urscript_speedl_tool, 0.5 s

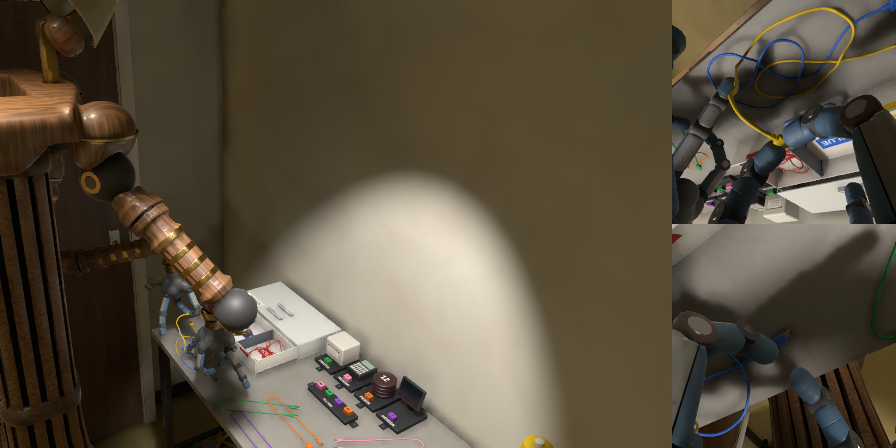R -322 1227 1610, 3 100 3, -63 5 -78, 23, tips 0 -21 163, 146 0 158, 0 21 163, -146 0 157. L -447 1127 1780, 30 95 -7, -68 26 68, 5, tips 0 12 162, 116 0 177, -1 -13 162, -115 0 177. Base. Camera 1277, 2 38 92, 100 -6 0

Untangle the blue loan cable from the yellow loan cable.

speedl(in_tool([-0.011, 0.000, 0.089, 0.00, -0.01, -0.13]), a=5) # right
rq_move(226) # right
set_thumb([0.000, 0.000, 0.000]) # right
set_index([0.000, 0.000, 0.000]) # right
set_middle([0.000, 0.000, 0.000]) # right
set_ring([0.000, 0.000, 0.000]) # right
speedl(in_tool([0.000, 0.000, 0.000, 0.00, 0.00, 0.00]), a=5) # left
rq_move(255) # left
set_thumb([0.000, 0.000, 0.000]) # left
set_index([0.000, 0.000, 0.000]) # left
set_middle([0.000, 0.000, 0.000]) # left
set_ring([0.000, 0.000, 0.000]) # left
set_base([0.000, 0.000, 0.000])
